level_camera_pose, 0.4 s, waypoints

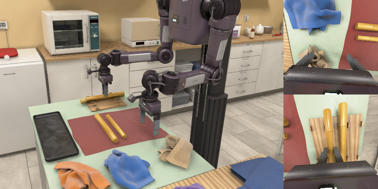R -205 612 1515, 1 100 0, -45 0 90, 22. L 43 560 1029, 0 100 0, -45 0 90, 110. Base. Camera 1482, 1 38 93, 100 -2 0
R449653629501600500455500590022 L511640507500600500455500590110 B500500500

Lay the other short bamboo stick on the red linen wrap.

R451648619501600500440500580018
